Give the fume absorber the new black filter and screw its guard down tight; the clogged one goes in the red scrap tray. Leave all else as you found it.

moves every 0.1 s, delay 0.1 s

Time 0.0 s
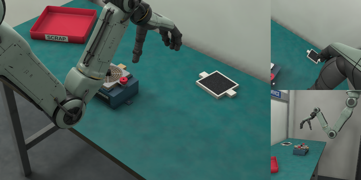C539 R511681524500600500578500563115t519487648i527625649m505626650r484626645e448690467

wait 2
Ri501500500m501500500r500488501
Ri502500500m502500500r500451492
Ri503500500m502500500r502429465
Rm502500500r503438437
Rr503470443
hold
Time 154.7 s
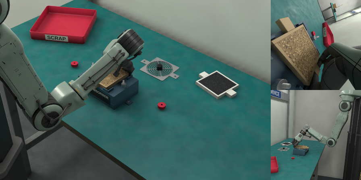C539 R487731569533587537426500567009t523536628i524575630m508552580r486549572e428709484

R499483499t500506497i501492496m500501497r500501497
R498480499t501508497i502490495
R498480498t501510496i502488494m500502499r500501498
R498480498r500501499
R499480499t500506497i501492496m500501499r500501499
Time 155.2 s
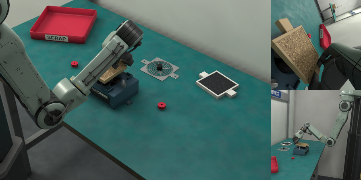C539 R486723569534587537426500567008t523536628i524574630m508553576r486551568e431708485

R500482500
R500487501
R500492500
R500495500
hold
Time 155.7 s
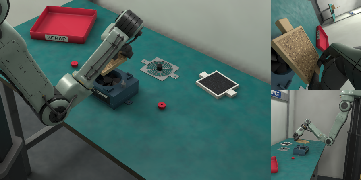C539 R486713568533587537426500567008t523537628i524574630m508554575r486552567e434707488

R500500500
hold
R500500500
R500497500
R500494500
R499490502500501500500
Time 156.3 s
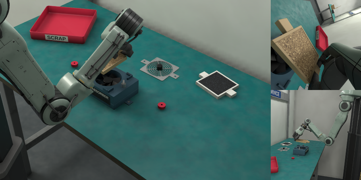C539 R486712568533587537426500567008t523537628i524574630m508554575r486552567e434707488

R497487505500503500500
R493484512500507500500
R489482520500510500500
R485483528500513500500
R482486535500516500500
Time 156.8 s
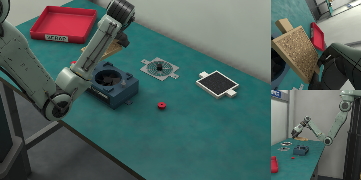C539 R483704575538587532435500576008t523537628i524574630m508554575r486552567e434706491

R480491540500516500500t500506497i502491495m500500501
R478495542501515500500t500509496i502489494
R477498544501515500500t501511495i503487493
R477500545501514499500t501513494i503486492
R476503546500512499500t501515493i503484491
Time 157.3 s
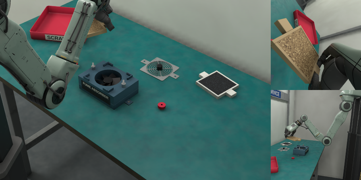C539 R472701597545587519460500592008t523537628i524574630m508554576r486552567e429704502

R476505547500511500500t502516493i503482490
R476507547501510500500
R476509546501508500500t502519491i504480489
R477511546501507500500i502480489
R477513546501506500500
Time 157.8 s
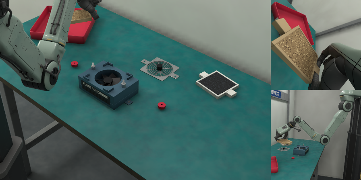C539 R460704619548587510477501597007t523537628i525573630m508554576r486552567e422699517

R477516545501505500500
R478518544501504500500
R479521543501503500500
R479523541501503500500
R480525538
